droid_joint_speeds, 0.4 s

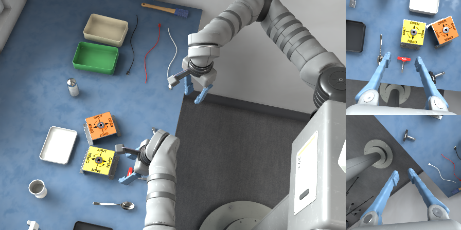R joints 78 57 -63 124 -137 137 -40, 419 -257 254, 0 0 -100, 81 -58 0, 28. L joints 78 14 -92 94 83 -100 113, 583 -25 104, 43 1 -90, -3 -100 -2, 74. Camera 425 415 1368, 4 -46 -88, -98 -18 6

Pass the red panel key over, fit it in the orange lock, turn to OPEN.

[0.02, 0.01, -0.03, 0.00, 0.03, -0.04, 1.48, 0.77, -0.09, -0.03, -0.06, -0.03, -0.23, 0.07, 0.08, 0.41]
